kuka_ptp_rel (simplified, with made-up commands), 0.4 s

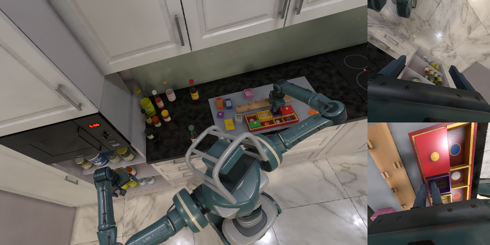R joints 38 121 -54 110 110 -71 -70, 251 -551 55, 0 0 -100, -89 45 0, 14. L joints 5 111 14 108 117 -101 23, 336 421 204, 0 0 -100, 0 100 0, 110. Torso joints 268. Base. Camera -152 150 1118, 55 -16 -82, -55 -81 -21

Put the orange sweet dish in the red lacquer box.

R: PTP_REL {A1 -0.44, A2 0.02, A3 3.88, A4 -0.33, A5 1.09, A6 -3.09, A7 1.97}
